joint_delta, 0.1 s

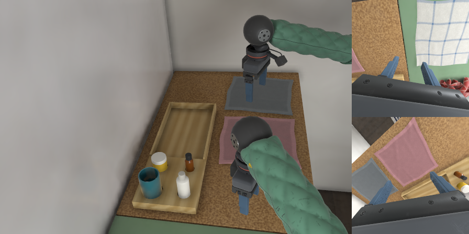R joints 54 5 -50 81 44 -112 46, 832 112 230, 0 -1 -100, -13 99 -1, 100. L joints 16 57 -19 113 60 -101 40, 639 474 164, 0 0 -100, -17 99 0, 60. Torso joints 824. Base. Camera 345 997 875, 57 -57 -59, -76 -64 -10

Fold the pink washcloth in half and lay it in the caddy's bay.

R529536437497566552427495 L527478467492485497459497 B500500500
